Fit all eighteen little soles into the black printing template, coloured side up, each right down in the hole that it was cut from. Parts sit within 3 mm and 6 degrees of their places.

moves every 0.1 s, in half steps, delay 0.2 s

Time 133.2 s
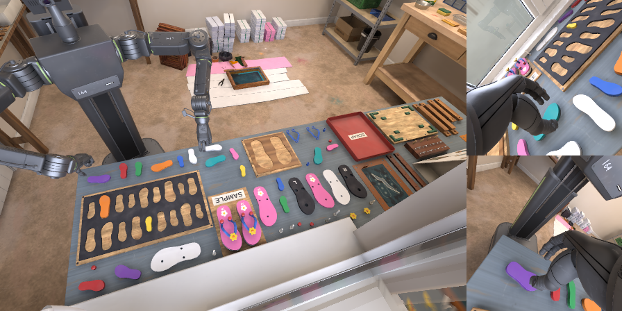C554 R353710379500600500491500600039t513513605i520565605m505565605r492534555l482532550e291637363 L473710416500600500484500599036t512485604i520436606m505436606r492466555l482467550e467635508

R501554504500498500500 L515508529
R500586506 L526524545
R500598506e537548496 L532540554500498500500
R499588504e530540498 L535556557e496528530
R499566502t500503500i500497500m500497500 L534560555e495532526
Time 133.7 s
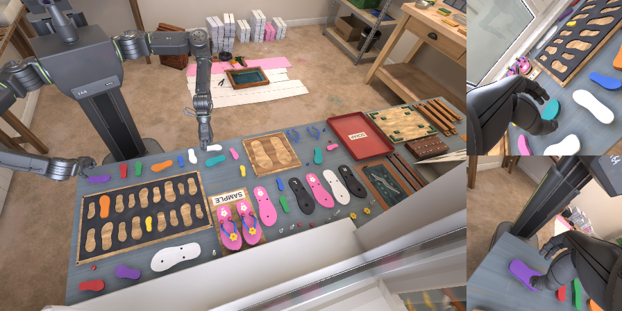C554 R354719379500600500490500600039t513513605i520565605m505565605r492534555l482532550e295642362 L476712421500600500484500599036t512485604i520436606m505436606r492466555l482467550e466637512

R497542501t500505500i500495500m500495500 L526554545
R497526501t500505500m500495500 L518544532
Rt500505500i500495500m500495500 L510534519
Rt499504500i500495500m500495500 L503532510
R500502500500500500500t499500500i500498500m500499500 L501534504
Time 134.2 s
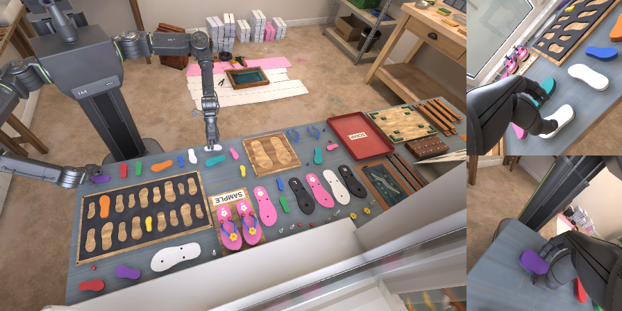C554 R354731380500600500490500600029t513518605i520560605m505560605r492534555l482532550e298647362 L482723430500600500484500599036t512485604i520436606m505436606r492466555l482467550e466642516

Rt500504499i499499500m500498499 L499534502t500497500i500504500m500504500
Rm500499499r500500498l500501499 L497530501t500495500i500506500m500506500
R497498501t501506499i499498500m500497499l500501498 L498522499i500506500
R497486501r500500498 L497512501t500496500i500506500m500506500
R497470501r500500498 Lt500501500i500506500m500506500
